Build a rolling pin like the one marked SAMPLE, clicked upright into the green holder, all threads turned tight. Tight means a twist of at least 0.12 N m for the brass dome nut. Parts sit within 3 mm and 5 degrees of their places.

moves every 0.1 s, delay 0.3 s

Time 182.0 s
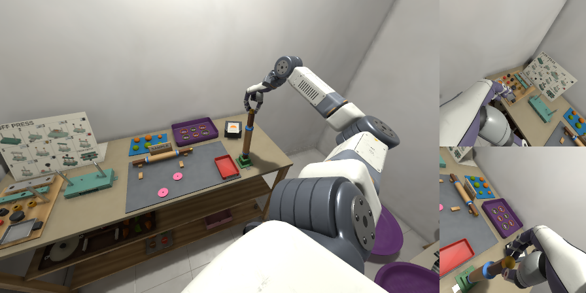C542 R534591414499600500425500566021t515528625i524564626m507563626r490540566l478539559e593568333 L357565255517558580598482492096t515512623i521394624m504394625r487393622l472396602e389596162 E451542

R500500500500506500500t500514497i499496499
R500500501500518500500t500512497r500500497l501500497
R499500501500531500500i499495499m499494498r500500497l500500498
R499500500500540500500t502513496l500500498e502502497
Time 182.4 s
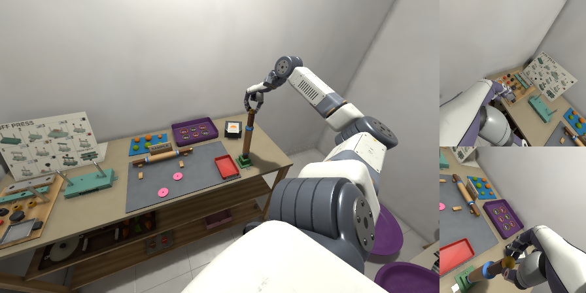C542 R535591414499600500425500566019t515529625i524563625m507563626r490540565l479539559e593569333 L357565255517558580598482492096t515512623i521394624m504394625r487393622l472396602e389596162 E451542

R499500500500546500500t503514496i499494498r500500497l500500498
R499500501500549500500t503515496m500493498r500500497l500501498
R499500501500550500500i499493498l500501498
R499500501500549499500r499501498l500501498
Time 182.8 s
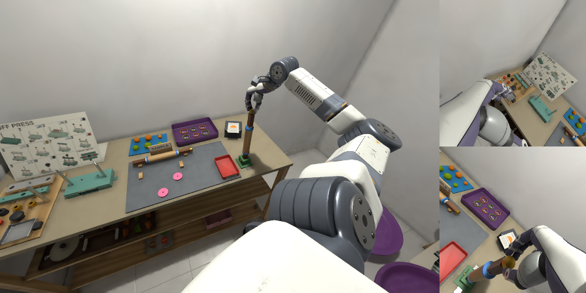C542 R535592414499600500457500590018t514530625i524563626m506563625r491540561l479540555e595570331 L357565255517558580598482492096t515512623i521394624m504394625r487393622l472396602e389596162 E451542

R499500501499549499500
R500500501499549500500
R500500501500549499500r500501499l500501499
R499500500500550499500
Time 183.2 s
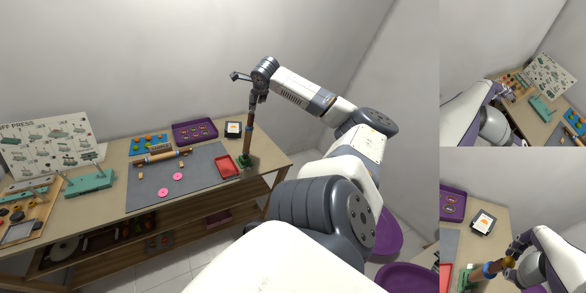C542 R534592414499600500527500596018t514530625i524563625m506563626r490540558l479541553e591562337 L357565255517558580598482492096t515512623i521394624m504394625r487393622l472396602e389596162 E451542

R499500500499549499500e461472523
R500500501499549499500t504515496r500501499l500500499
R500500501499549500500e461473516
R499500500499545500500e463470511
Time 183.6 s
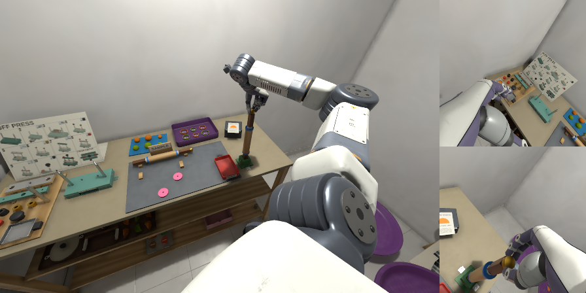C542 R535592414499600501584501555018t514530625i524562625m506562626r490541557l478542552e578551347 L357565255517558580598482492096t515512623i521394624m504394625r487393622l472396602e389596162 E451542

R500499500500538500500e468475508
R500499501500523499500
hold
hold
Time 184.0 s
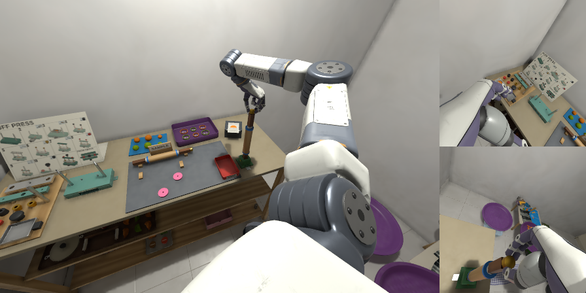C542 R535592414499600500599501489018t515530625i524563626m506563626r490542556l478542551e563539354 L357565255517558580598482492096t515512623i521394624m504394625r487393622l472396602e389596162 E451542

hold
Rt501508498i499496499m500496498
R500500500500499500500t500501500i500500501m500500501
R500500500500497500500t500498500i500502500m500502500
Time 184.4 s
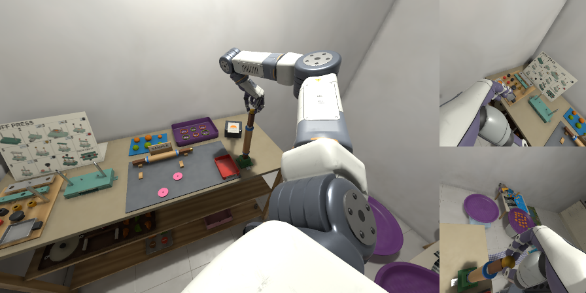C542 R535591414500600500595500469018t515530625i524563626m506563626r490542556l478542551e557536355 L357565255517558580598482492096t515512623i521394624m504394625r487393622l472396602e389596162 E451542

R500501500500492501500t500496500i500504500m500504500
R500501500500481501500t500493500i500507499m500507499r500499502l500499501
R500500500500469500500t500495499i500505499m500507499r500497503l501497503e525513493
R501500500500460500500m500503499r500499506l500499504
R501500500500454500500t501500500r500499504l501499503e539527485
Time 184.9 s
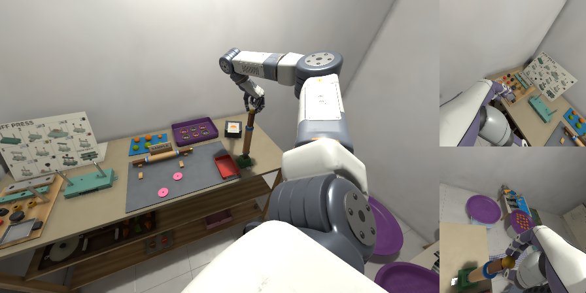C542 R535591414500600500597500475023t515528625i524566626m506565626r490542556l478542551e559536355 L357565255517558580598482492096t515512623i521394624m504394625r487393622l472396602e389596162 E451542

R500500500501452500500t500501500m500499500r500500503l501500505
R500500500501452500500t500501500i500499500r500500502
R500500500500452500500m500499500r500500502l500500504
R500500499500451500500r500500502l500500502
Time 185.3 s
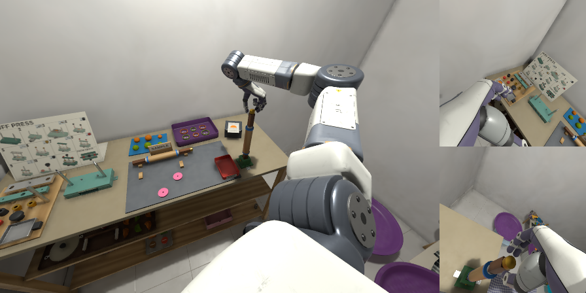C542 R534591414499600500595501530033t515523624i524570625m506571625r490540561l478540555e572544350 L357565255517558580598482492096t515512623i521394624m504394625r487393622l472396602e389596162 E451542

R500500500500451500500r500500502
R501501500500451500500r500500502
R501501500500452500500
R500501500500452501500
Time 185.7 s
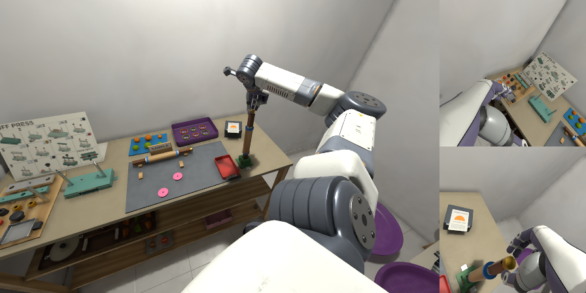C542 R534591414499600500552500585031t515524624i524570625m506570625r490540564l479539559e586558341 L357565255517558580598482492096t515512623i521394624m504394625r487393622l472396602e389596162 E451542

R500501500500452501500e507514489
R500501500500452500500t500504500i500496500m500495500
R500500500500456500500
R500500500500463501500t500504500i500496500m500495500
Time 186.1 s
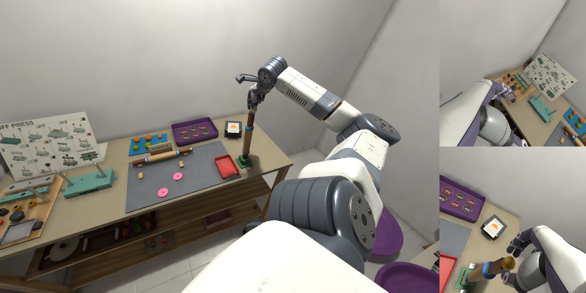C542 R534591414500600500483500599031t515524624i524569625m506570625r490540566l479539560e594567333 L357565255517558580598482492096t515512623i521394624m504394625r487393622l472396602e389596162 E451542

R500500500500477501500t500504500i500496500m500495500
Rt500499500i500496500m500495500
Ri500496500m500495500
Ri500496500m500501500
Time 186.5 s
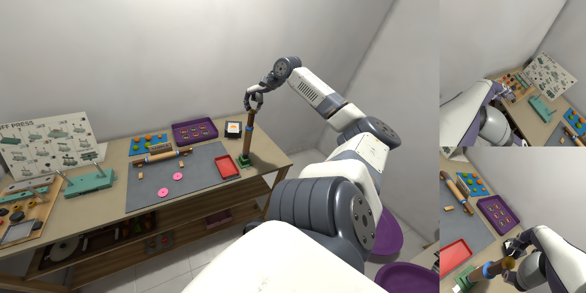C542 R535592414499600499428500569023t515527624i524566625m506565625r490540566l479539560e594568332 L357565255517558580598482492096t515512623i521394624m504394625r487393622l472396602e389596162 E451542

R500500500500502499500i500495500e499504500
R501500500500506500500t500505500i499500500m500497499
R501500500500518500500t501509498i499498499m500494498r500501498l500500498
R500501500500531500500t500507499m500495499r500500497
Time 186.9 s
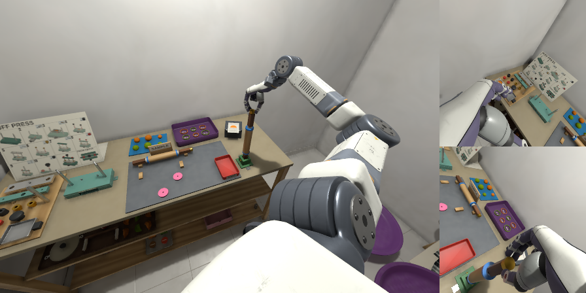C542 R534591414499600499423500564021t515526624i524561625m506562626r490540566l479539560e594567333 L357565255517558580598482492096t515512623i521394624m504394625r487393622l472396602e389596162 E451542

R500501499500540500500t501507498i499496498r500500497l501500497e503502496
R500500499500546500500t501508498m500495498r500500497
R500500500500548500500t502509498i499495499m499494498r500500497l501501498
R499500500500549500500t502510497i499494498m499493497r500500497l500500498
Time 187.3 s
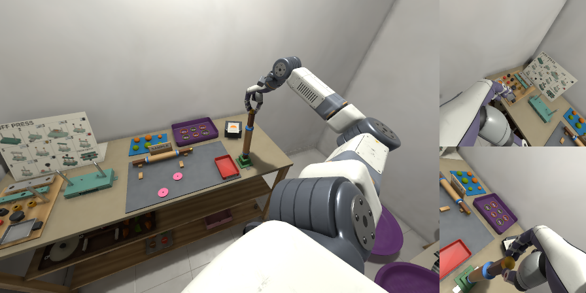C542 R535592414499600499442500581019t515528624i524561625m507562626r490540564l478539558e595569331 L357565255517558580598482492096t515512623i521394624m504394625r487393622l472396602e389596162 E451542

R499500500499550500500t502511497m499493497r500500497l500500498
R499500500499550500500t502512497i499494498m500493497l500500498
R499500500499549499500r500501497l500501498
R499500500499549499500l500501498
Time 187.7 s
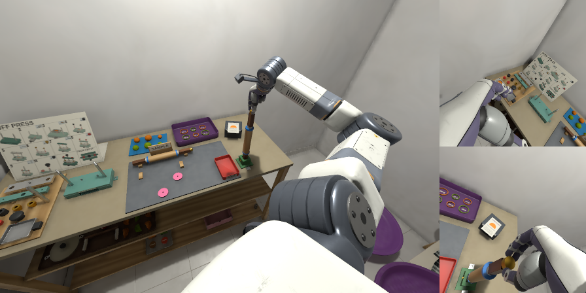C542 R535592414499600500507500600018t515528624i524561625m506561626r490540561l479540555e593565334 L357565255517558580598482492096t515512623i521394624m504394625r487393622l472396602e389596162 E451542

R499500500499548500500l500501498
R499500500500549500500r499501499e463472522
R499500500499550500500
R499500500499549500500e460472517
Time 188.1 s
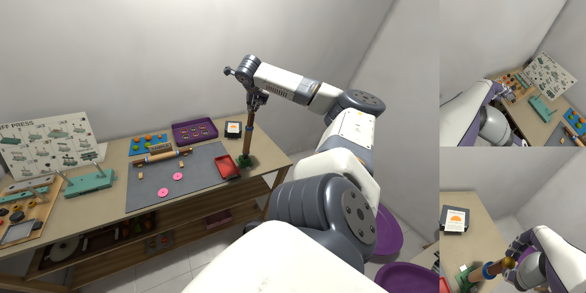C542 R535592414499600500571500570018t515528624i524561625m506561625r490541557l479541552e582553344 L357565255517558580598482492096t515512623i521394624m504394625r487393622l472396602e389596162 E451542

R498500500499544500500r500502499l500501499e462472513
R499499500500537500500e468476509
R499499501500523501500
hold
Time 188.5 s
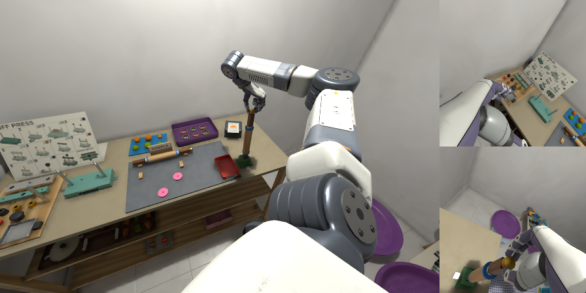C542 R535592414500600501600500506018t515528624i524561625m506561625r490542556l478541551e567542353 L357565255517558580598482492096t515512623i521394624m504394625r487393622l472396602e389596162 E451542

hold
hold
Rt502508498i499495499m500494498
R499500500499499500500t501503499i500498499m500498499
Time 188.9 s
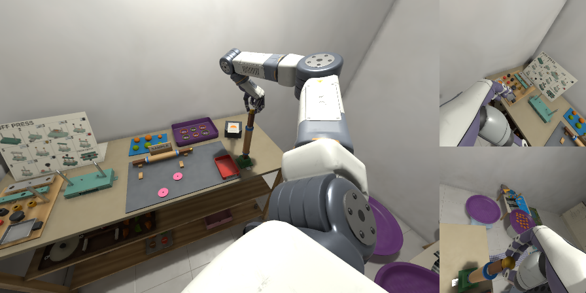C542 R535592414500600501596500471018t515529624i524561625m506561625r490543556l478542550e559537355 L357565255517558580598482492096t515512623i521394624m504394625r487393622l472396602e389596162 E451542

R499500500499497500500t500499500i500501500m500501500
R499500501499492500500t500497500i500503500m500503500
R499500501500481501500t500495500i500505500m500505500
R500501500500469501500i500507500m500508499r500498504l500498504e525513493
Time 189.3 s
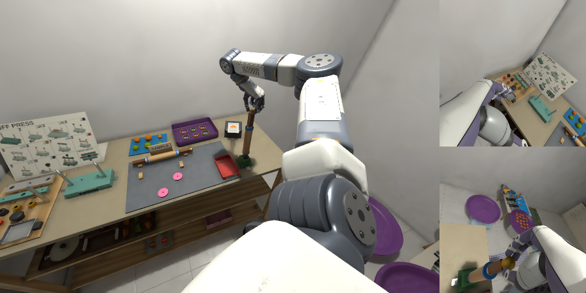C542 R535592414500600500596500472019t515528624i524562625m506562626r490543556l478542550e558537355 L357565255517558580598482492096t515512623i521394624m504394625r487393622l472396602e389596162 E451542

R500500499500459500500t500498500i500505500m500507499l500499503
R501500500500454500500m500503500r500498507l501498505e537527486
R500500500500453501500m500499500r500500504l501499502
R501501500500452501500r500500504l500500502
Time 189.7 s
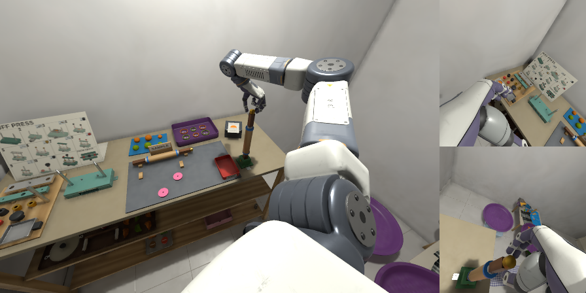C542 R535592414500600499600500506031t514523624i524569625m506569625r490542558l478541553e565539353 L357565255517558580598482492096t515512623i521394624m504394625r487393622l472396602e389596162 E451542

R500500500501452500500l500500502
R500500499501451500500r500500502
R500500499500451500500r500500502l500500502
R501500500500451500500
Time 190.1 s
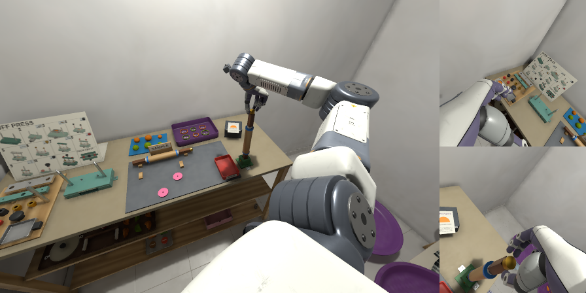C542 R534592414499600499572501569032t514523624i524570625m506570625r490541564l478540556e580551346 L357565255517558580598482492096t515512623i521394624m504394625r487393622l472396602e389596162 E451542

R500501500500452501500r500499501l501500501
R500501500500451501500
R500501500500451501500
R500500500500452501500t501504500i500495500m500495500l500499501e501507497
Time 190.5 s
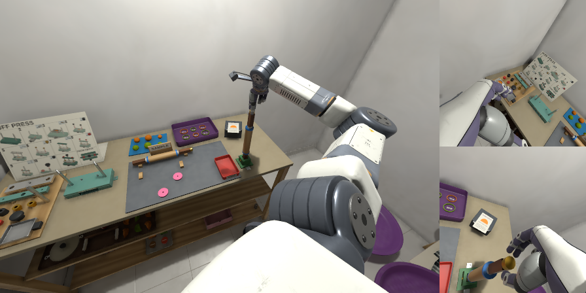C542 R534591414500600499508501600032t514523624i524570625m506570625r490541566l478540558e591564336 L357565255517558580598482492096t515512623i521394624m504394625r487393622l472396602e389596162 E451542

R500500501500457500500
R500500501500463500500t500504500i500495500m500495500
R500501500500477500500t500503500i500495500m500495500
Rt500499500i500495500m500495500
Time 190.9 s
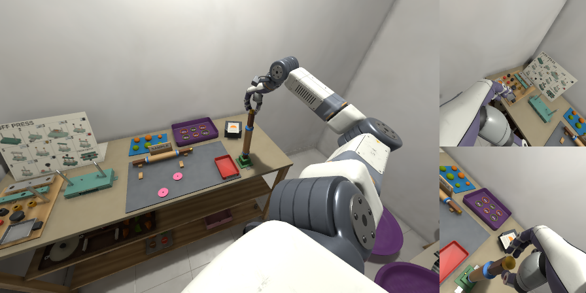C542 R534592414500600499448501585030t515524624i524569625m506569625r490540566l479539559e595569332 L357565255517558580598482492096t515512623i521394624m504394625r487393622l472396602e389596162 E451542

R500500500500499500500i500495500m500495500
Rt500502500i499499500m500499500
R501500500500502500500t501508499i499498499m500499499r500500499l500500499
R501500499500506500500t501513497i499496498m500497498r500500497l501500497
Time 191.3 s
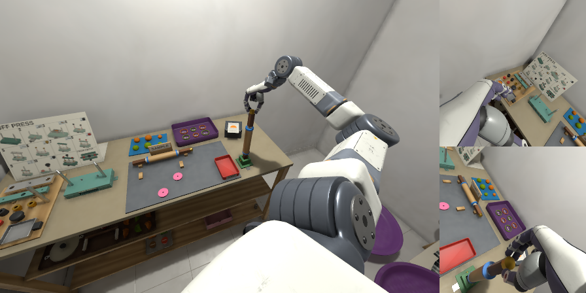C542 R534592414500600499422500562021t515526624i524562626m506562625r490540566l479539559e593567333 L357565255517558580598482492096t515512623i521394624m504394625r487393622l472396602e389596162 E451542

R501500499500518500500t501514497i499494498m500495498
R500500500500531500500t501513497i499492498m500493498r500500497l501501497e504507494
R499500500500541500500m500493497r500500497l501501497
R499500500500546500500r500500497
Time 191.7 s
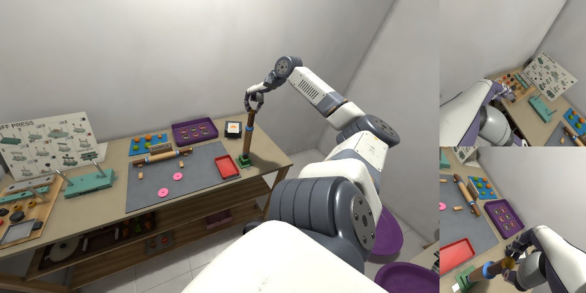C542 R535592414500600499426500568019t515528624i524562625m506562625r490540564l479539558e594567333 L357565255517558580598482492096t515512623i521394624m504394625r487393622l472396602e389596162 E451542

R500500500500548500500r500500497l500500498
R500500500500549500500e489485515
R499500500499549499500t503513497r500501497l500500498
R499500500499549499500
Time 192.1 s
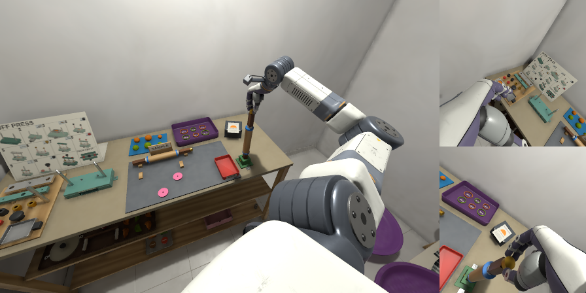C542 R535592414499600499478500598018t514529624i524561626m507561625r490540561l479540554e595568332 L357565255517558580598482492096t515512623i521394624m504394625r487393622l472396602e389596162 E451542

R499500500500550500500
R499500500500549500500r499501499l500501499
R499500500499549499500e464470525
R499500500499549499500
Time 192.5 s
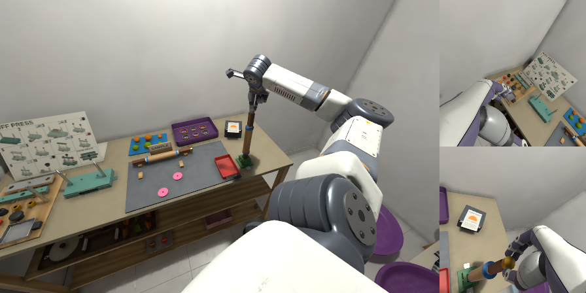C542 R535591414499600500548501588018t514529624i524561626m507561625r490541558l479540552e589559339 L357564255517558580598482492096t515512623i521394624m504394625r487393622l472396602e389596162 E451542

R499500500499549500500t504513497r500501499l500501499
R498501500499548500500e461474517
R499501500499544500500e462469513
R499499501500537500500e468473508
